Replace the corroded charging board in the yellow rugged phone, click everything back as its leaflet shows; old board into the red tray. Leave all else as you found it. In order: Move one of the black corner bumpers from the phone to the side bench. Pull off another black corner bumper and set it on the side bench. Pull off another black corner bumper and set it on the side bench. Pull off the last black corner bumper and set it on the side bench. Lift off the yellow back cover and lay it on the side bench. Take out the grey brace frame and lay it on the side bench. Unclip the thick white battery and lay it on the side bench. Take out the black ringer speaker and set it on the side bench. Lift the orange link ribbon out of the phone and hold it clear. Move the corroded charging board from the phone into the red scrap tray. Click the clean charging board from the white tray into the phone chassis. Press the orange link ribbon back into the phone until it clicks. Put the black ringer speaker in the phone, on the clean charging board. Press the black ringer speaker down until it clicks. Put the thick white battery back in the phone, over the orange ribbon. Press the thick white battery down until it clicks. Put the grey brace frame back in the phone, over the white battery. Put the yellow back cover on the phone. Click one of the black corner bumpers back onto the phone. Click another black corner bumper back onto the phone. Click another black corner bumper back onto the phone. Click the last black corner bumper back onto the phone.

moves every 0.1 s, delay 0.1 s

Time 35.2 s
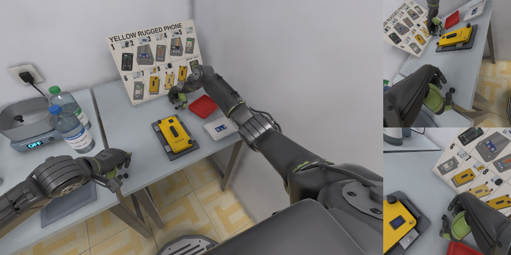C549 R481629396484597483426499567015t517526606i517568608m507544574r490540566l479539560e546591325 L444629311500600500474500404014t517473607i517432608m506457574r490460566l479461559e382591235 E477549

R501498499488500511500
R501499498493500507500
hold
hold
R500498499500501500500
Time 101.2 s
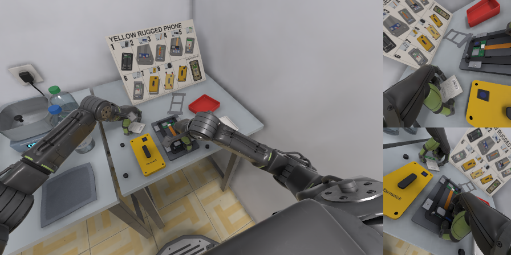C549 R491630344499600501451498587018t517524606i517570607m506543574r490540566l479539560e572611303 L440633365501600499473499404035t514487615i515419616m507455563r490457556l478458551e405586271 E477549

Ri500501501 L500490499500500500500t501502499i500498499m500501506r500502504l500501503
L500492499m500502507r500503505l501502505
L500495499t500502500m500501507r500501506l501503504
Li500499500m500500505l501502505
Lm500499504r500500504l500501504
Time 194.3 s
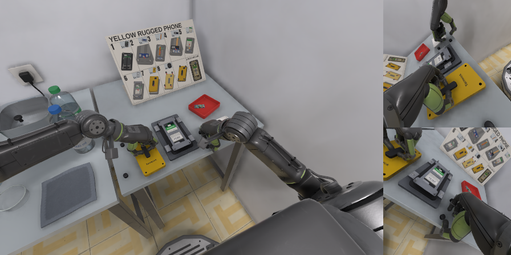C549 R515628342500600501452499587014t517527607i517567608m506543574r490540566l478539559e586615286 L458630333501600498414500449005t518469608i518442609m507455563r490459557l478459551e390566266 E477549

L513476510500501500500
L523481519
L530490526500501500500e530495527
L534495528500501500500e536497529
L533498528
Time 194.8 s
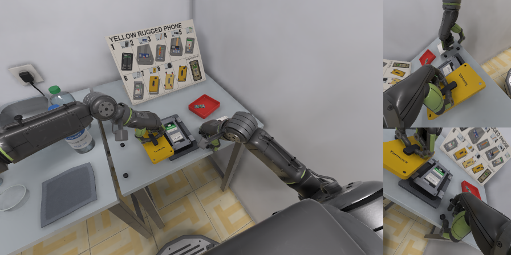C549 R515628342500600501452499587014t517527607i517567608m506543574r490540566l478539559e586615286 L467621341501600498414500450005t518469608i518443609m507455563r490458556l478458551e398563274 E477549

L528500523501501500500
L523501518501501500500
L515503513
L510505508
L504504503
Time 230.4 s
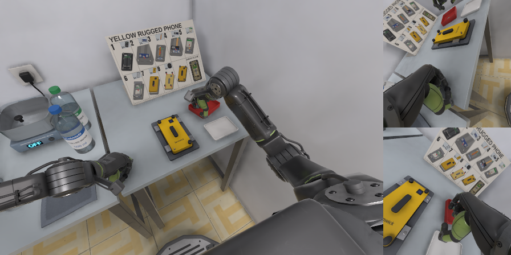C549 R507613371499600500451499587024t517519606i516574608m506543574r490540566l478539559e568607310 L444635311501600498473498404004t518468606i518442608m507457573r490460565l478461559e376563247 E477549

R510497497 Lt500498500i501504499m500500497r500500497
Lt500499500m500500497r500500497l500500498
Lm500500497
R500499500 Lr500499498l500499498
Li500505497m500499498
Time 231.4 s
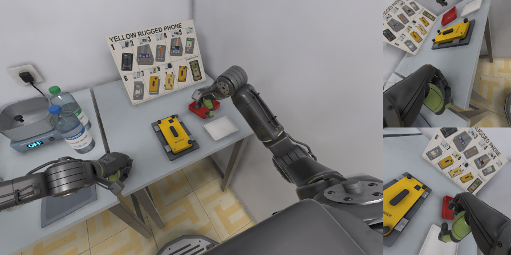C549 R511613371499600500451499587024t517519606i516574608m506543574r490540566l478539559e572607309 L444634311501600498473498404003t518467606i518442608m507456564r490458557l478459552e376562247 E477549

hold
L500498500l500500499
L500497500
L500495500t500497498r500499499
L501491499t500499499i501505497
L501485499i501504498m500500502r500500501l501500501
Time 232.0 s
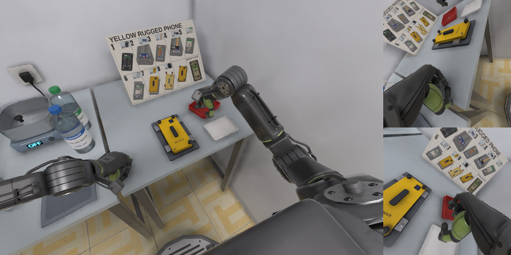C549 R511613371499600500451500587024t517519606i516574608m506543574r490540566l478539559e572607308 L444634311501600498473498404004t518467607i518442608m507455563r490457556l478458551e376562247 E477549

L505480502r500501502l501501502
L513476506m500501503r500501503e506486514
L523478512498500500500t500499499l500501502e514487527
L534486519e524493539
L541494523498500501500e530498544
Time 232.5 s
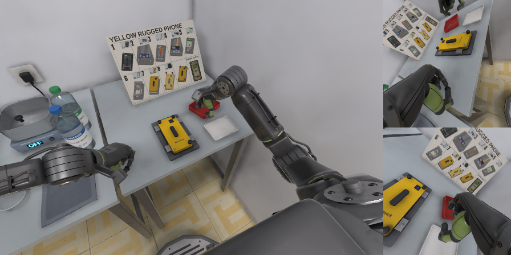C549 R511613371500600500451499587024t517519606i516574608m506543574r490540566l478539559e572607309 L449624314501600497473498404003t518467607i519442608m507456566r490458559l479459553e378556252 E477549

L544497524498500501500e537500545
L544498523498499501500e537501540
L543498523498500500500e538502535
L538500520498500500500e536502529
L532499517499500501500
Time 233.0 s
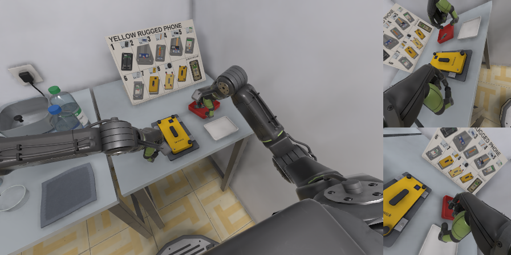C549 R511613371500600500451500587024t517519606i516574608m506543574r490540566l478539559e572607308 L472623326500600492473492404003t518467607i519442608m507456566r490458559l478460554e397556274 E477549

L524500513499500501500
L517500509
L510501505
L504500502
L501499499
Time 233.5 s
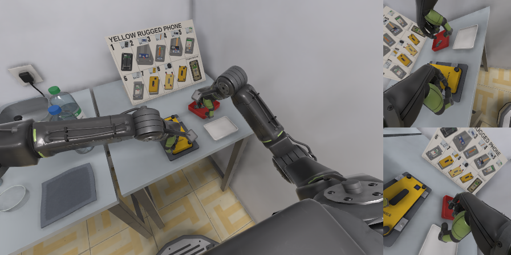C549 R511613371499600500451500587024t517519606i516574608m506543574r490540566l478539559e572607308 L484623333498599490473490404003t518467607i519442608m507456566r490458559l478460554e409557282 E477549

hold
hold
hold
L499501499
L499503499
L499503499
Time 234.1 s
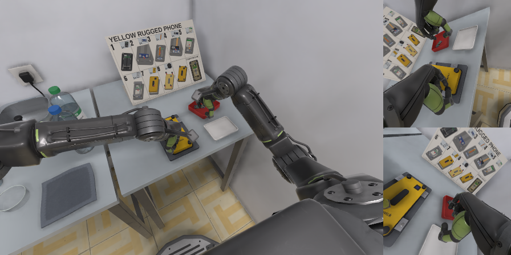C549 R511613371499600500451499587024t517519606i516574608m506543574r490540566l478539559e572607308 L484624333499600490473490404003t518467607i519442608m507456566r490458559l478460554e409558282 E477549

L499502499
L500502499
L500503499
L500503499
L499503499
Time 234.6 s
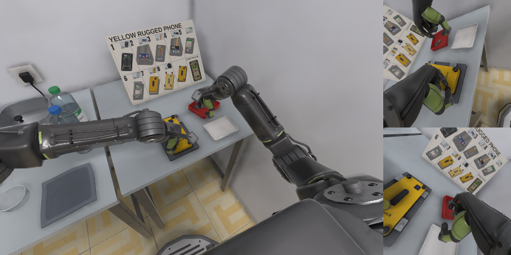C549 R511613371499600500451499587024t517519606i516574608m506543574r490540566l478539559e572607308 L484626333499599490473490404003t518467607i519442608m507456566r490458559l478460554e410559282 E477549

L499503499
L499504499
hold
hold
L500503499t500497498i501506497
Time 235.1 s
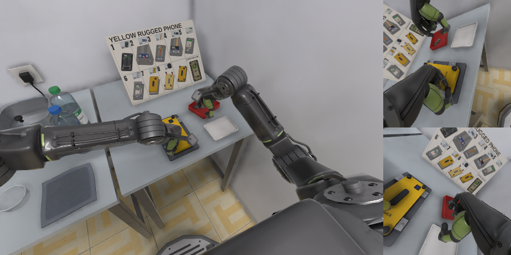C549 R511613371499600500451499587024t517519606i516574608m506543574r490540566l478539559e572607308 L484627334499600490473490404003t518467607i519442608m507456566r490458559l478460554e410560283 E477549

L500504499t501492496i502510494
L499506498t501487493i503514491m500500499r500500499l501499499
L499507498t502484491i503517488m500499498r500500498
L499508499t502483491i503518488r500499498l500499498
L499509499i504518488m500499498r500499498
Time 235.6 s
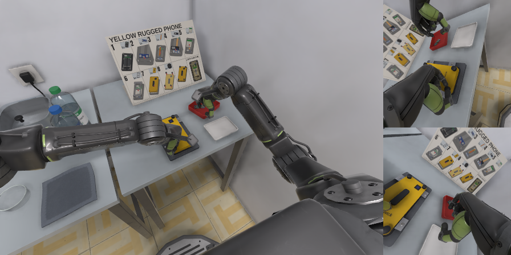C549 R511613371499600500451499587024t517519606i516574608m506543574r490540566l478539559e572607309 L484628334499600491473491404003t517467606i518442608m507456565r490458558l479459553e410561283 E477549

L499509499i503517489
L499510499t503483491l500500499
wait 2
L499506499
L499503499
L499501499
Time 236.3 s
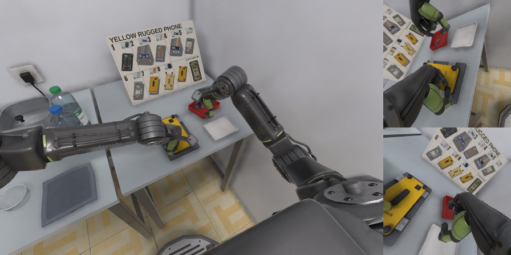C549 R511613371499600500451499587024t517519606i516574608m506543574r490540566l478539559e572607309 L484628334499600491473491404003t517467606i519442608m507455563r490457556l478459551e410561283 E477549

L499499499
L499498499
L499497499
L499496498t502485491i503516489m500500499r500500499
L500496498t501489494i502512493r500499499l500499499
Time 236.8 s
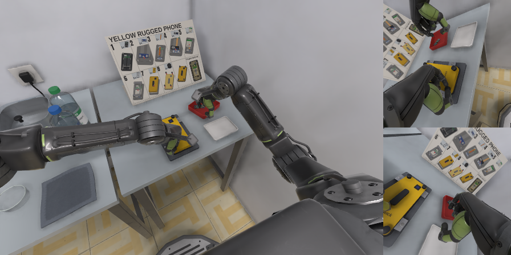C549 R511613371499600500451500587024t517519606i516574608m506543574r490540566l478539559e572607308 L484627334499599490473490404003t517467606i519442608m507455563r490457556l478459551e410560282 E477549

Lt501493496i502508495
Lt501491495i502510494
Lt501489493i502512492l501500500
Lt501487492i502513492
Lt502484490i503515490
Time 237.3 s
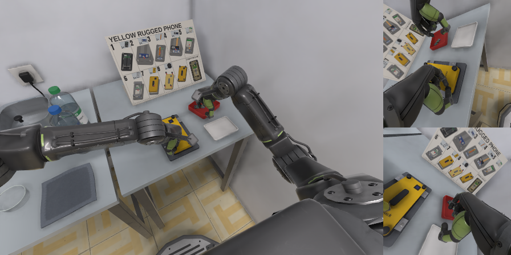C549 R511613370499600500451500587024t517519606i516574608m506543574r490540566l478539559e572607308 L484627333499599490473490404003t517467607i519443608m507455562r490456556l478458550e410560282 E477549

L499497499t503482488i504517488
L499496499r500501500
Lt502480488i504519488
hold
hold
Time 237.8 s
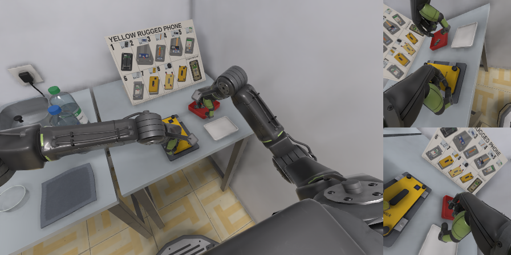C549 R511613370499600500451500587024t517519606i516574608m506543574r490540566l478539559e572607308 L484627333499599490473490404003t517467608i519443609m507455562r490457556l478458550e410560282 E477549

hold
L500498499t502484491i503515491
Lt501494497i501505497
Lt500501500i500499500
L499499498t500503500i500496500
Lt500506500i499494500e501496501
Lt500507499i499490499m500501505r500502504l501502502
L500498499t500503499i499493499m500502507r500501504l501502505
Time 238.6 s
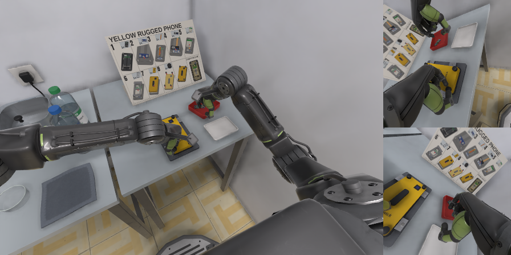C549 R511613371499600500451499587024t517519606i516574608m506543574r490540566l478539559e572607308 L484627333499600490473490404007t517470608i518440609m507455562r490457556l478458550e410559282 E477549

Lm500502508r500502507l500502504
L499495499t500499499i500500499m499500506l500501506
L499493499m499499505r500500504
L499491499r500500502l500501504
L500490499m500500502r500500502l500500502
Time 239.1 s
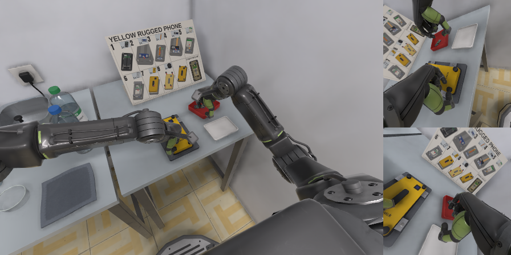C549 R511613371499600500451500587024t517519606i516574608m506543574r490540566l478539559e572607308 L484625333499600490473490404012t517473607i518434608m506457572r490459563l479461557e410558282 E477549

L500490499
L500492498r500500502
hold
hold
hold
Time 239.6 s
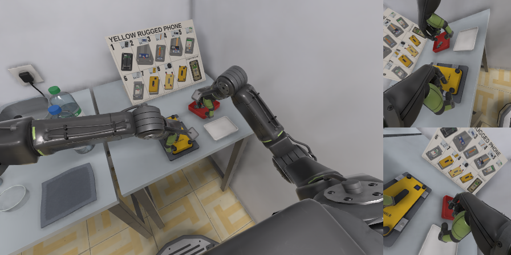C549 R511613371499600500451499587024t517519606i516574608m506543574r490540566l478539559e572607308 L484621333499600490473490404012t517472606i518434607m506457574r490459566l478461559e409556282 E477549

L492497500t499509501i499492500
L483496501501500500500
L475494502502500499500t499507500
L468493503503500499500
L462491504503500500500
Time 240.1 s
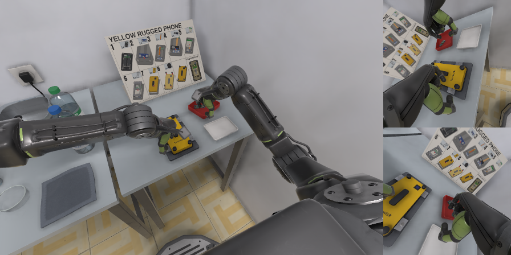C549 R511613371499600500451499587024t517519606i516574608m506543574r490540566l478539559e572607308 L478620334499600492473492404024t517481607i517426608m506457574r490459566l478461559e404556280 E477549

L459491504503500500500e472492479
Re502499501 L461492504503500499500e475493479
L466493503503500499500
R500498499501500500500 L474493502
L481496501501500500500
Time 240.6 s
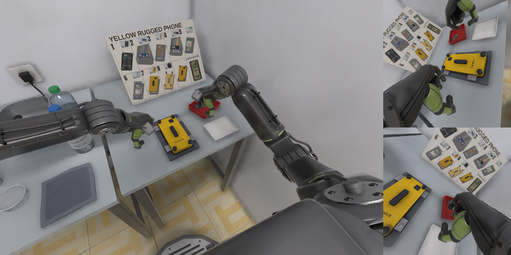C549 R511613371499600500451499587024t517519606i516574608m506543574r490540566l478539559e573606309 L458616337500600498473498404025t516481607i517426608m506457574r490459566l478461559e391553269 E477549

L489497500
hold
L500499499
hold
hold
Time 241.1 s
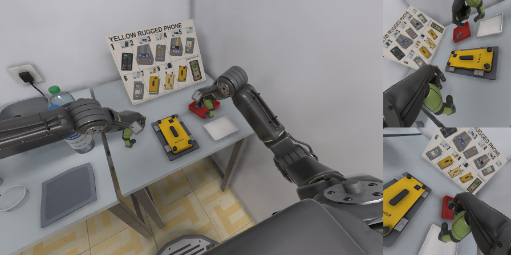C549 R511613371499600501451499587024t517519606i516574608m506543574r490540566l478539559e573606308 L453615338500600498473499404025t516481607i517426608m506457574r490459566l478461559e388552266 E477549

hold
hold
hold
hold
hold
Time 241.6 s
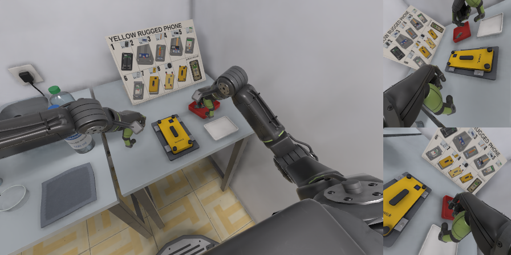C549 R511613371499600501451499587024t517519606i516574608m506543574r490540566l478539559e573606308 L453615338500600498473498404025t516481607i517426608m506457574r490459566l478461559e388552266 E477549

hold
hold
hold
hold
hold
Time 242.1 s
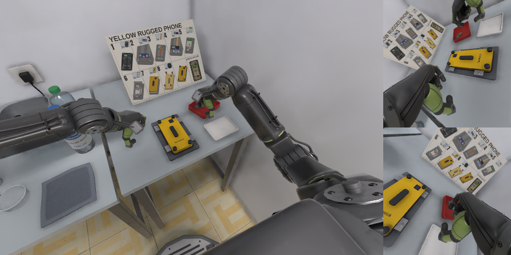C549 R511613371499600501451499587024t517519606i516574608m506543574r490540566l478539559e573606308 L453615338500600498473498404025t516481607i517426608m506457574r490459566l478461559e388552266 E477549

done
